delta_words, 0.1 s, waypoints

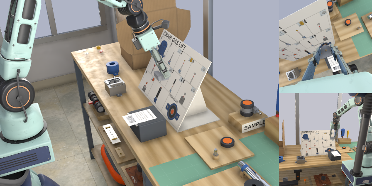R 37 644 1343, 36 93 9, 22 1 -98, 40. Base. Camera 1668, -4 48 88, 100 8 0

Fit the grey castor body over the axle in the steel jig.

R left 45 away 61 ccw 18 close 9 B500500500
